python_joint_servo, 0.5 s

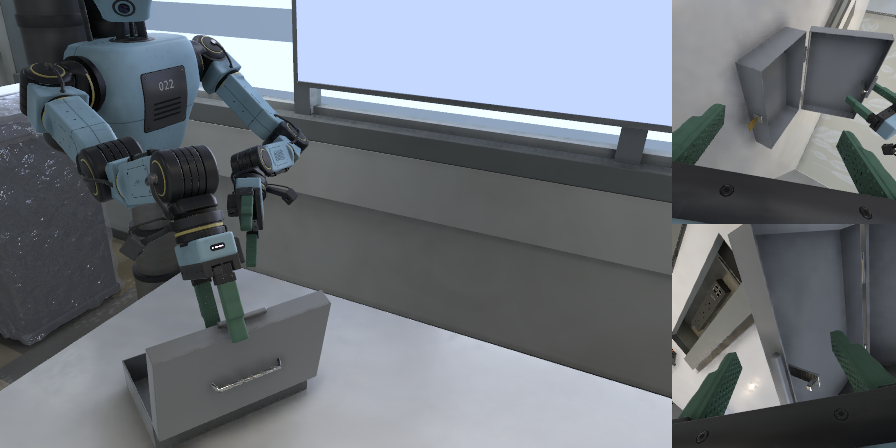R joints 70 18 12 39 -8 -82 -85, 669 -506 212, 42 -23 -88, -78 41 -48, 87. L joints 51 4 -71 91 -153 43 116, 476 -201 149, 48 -75 -45, 25 -38 89, 110. Torso joints 395. Camera 1081 -968 653, -43 79 -43, 88 48 1
right.servo_j([1.228, 0.322, 0.209, 0.687, -0.145, -1.435, -1.490])
right.gripper.move(0.087)
left.servo_j([0.886, 0.070, -1.231, 1.580, -2.679, 0.758, 2.025])
left.gripper.move(0.110)
torso.move(0.395)

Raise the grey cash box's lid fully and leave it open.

right.servo_j([0.936, 0.265, 0.238, 1.376, -0.120, -1.631, -1.492])
right.gripper.move(0.110)
